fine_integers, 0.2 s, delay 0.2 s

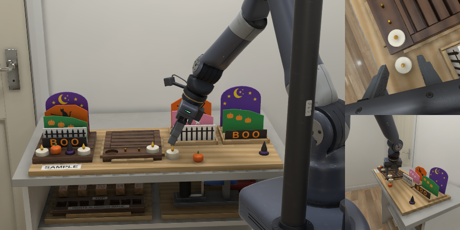R 462 226 85, 20 38 -90, 89 -45 0, 53. Camera -976 774 708, 88 -33 -34, -36 -93 -1
46212,22602,8549,-24344,-14998,-5540,5304

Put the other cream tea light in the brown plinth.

46068,22868,7157,-24194,-15036,-5616,5304
